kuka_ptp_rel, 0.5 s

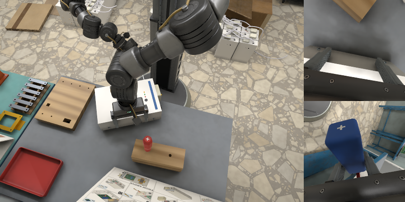R joints 8 33 -53 120 -50 -33 94, 250 -29 27, 3 72 -69, -44 63 64, 42. L joints 87 -1 -128 72 -55 2 21, 568 81 60, 9 6 -99, 58 -82 0, 109. Torso joints 881. Base. Camera 847 284 794, -47 -19 -86, -38 92 0

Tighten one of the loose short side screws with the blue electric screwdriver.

R: PTP_REL {A1 0.13, A2 -0.01, A3 0.04, A4 -0.12, A5 -0.09, A6 0.12, A7 0.06}
R: GRIP(31.8)
L: GRIP(108.7)
